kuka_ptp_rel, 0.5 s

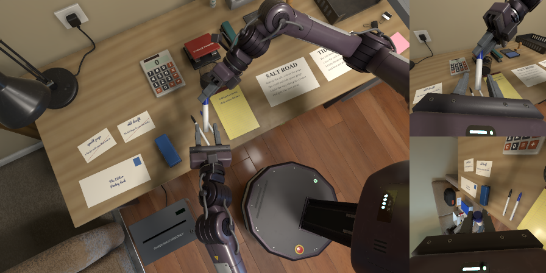R joints 27 45 -13 93 -72 -4 -52, 578 -209 217, 42 66 -62, -26 -57 -78, 21. L joints 39 26 -56 95 -30 -11 -139, 543 -120 208, 39 -84 -37, -92 -38 -10, 42. Torso joints 730. Camera 495 47 930, 6 -19 -98, -95 -31 0

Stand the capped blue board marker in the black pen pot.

R: PTP_REL {A1 3.61, A2 5.52, A3 -5.00, A4 4.22, A5 0.86, A6 -10.81, A7 -1.76}
R: GRIP(0.0)
L: PTP_REL {A1 -4.36, A2 13.13, A3 4.46, A4 10.27, A5 -1.55, A6 4.77, A7 3.21}
